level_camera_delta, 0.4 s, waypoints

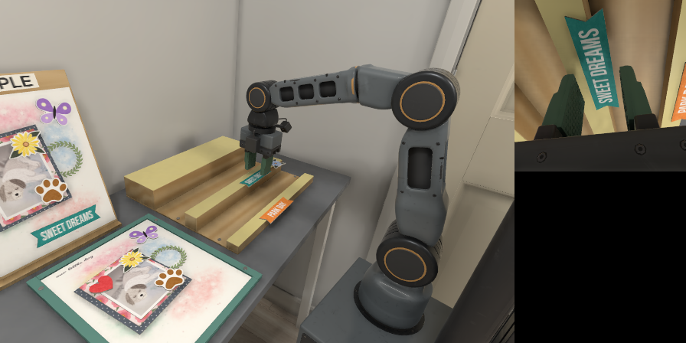R 30 346 712, -1 100 0, 84 1 -54, 38. Base. Camera 416, 4 45 89, 100 -8 0

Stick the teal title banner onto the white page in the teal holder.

R499523501501500498500
